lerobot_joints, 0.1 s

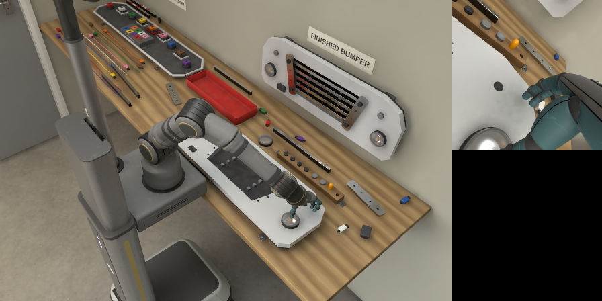R joints 80 34 18 98 34 31 -79, 338 -402 87, -3 0 -100, 97 -25 -3, 69, tips 12 -3 104, 20 78 105, 5 78 105. Torso joints 572. Base. Camera -358 -882 1162, 44 56 -70, 79 -62 0
{"j1.pos": 79.8, "j2.pos": 34.3, "j3.pos": 18.2, "j4.pos": 97.6, "j5.pos": 33.9, "j6.pos": 31.0, "j7.pos": -78.5, "grip.pos": 85, "thumb_x.pos": 12.0, "thumb_y.pos": -2.8, "thumb_z.pos": 104.0, "index_x.pos": 20.3, "index_y.pos": 78.2, "index_z.pos": 105.4, "middle_x.pos": 5.1, "middle_y.pos": 78.5, "middle_z.pos": 105.0, "t1.pos": 571.6, "forward.pos": 0.0, "left.pos": 0.0, "turn_left.pos": 0.0}

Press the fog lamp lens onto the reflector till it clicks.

{"j1.pos": 82.8, "j2.pos": 35.6, "j3.pos": 20.7, "j4.pos": 98.7, "j5.pos": 36.6, "j6.pos": 29.4, "j7.pos": -83.0, "grip.pos": 66, "thumb_x.pos": 14.0, "thumb_y.pos": 4.1, "thumb_z.pos": 105.0, "index_x.pos": 20.3, "index_y.pos": 78.0, "index_z.pos": 105.4, "middle_x.pos": 5.0, "middle_y.pos": 78.7, "middle_z.pos": 105.0, "t1.pos": 570.4, "forward.pos": -0.1, "left.pos": -0.1, "turn_left.pos": 0.0}
